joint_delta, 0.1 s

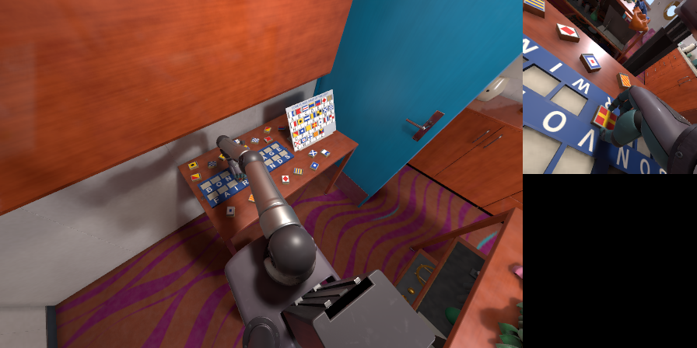R joints 10 99 36 20 137 -103 -6, 607 -75 32, -2 0 -100, -99 -15 2, 23, tips 14 21 124, 14 72 125, 6 45 62, -10 43 56, -22 41 51. Torso joints 764. Base. Camera 8 118 900, 52 -29 -81, -48 -88 0

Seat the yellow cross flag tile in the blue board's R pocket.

R501497500504500500502501t500498500i500502500m500499501r500500500l501499500 B500500500
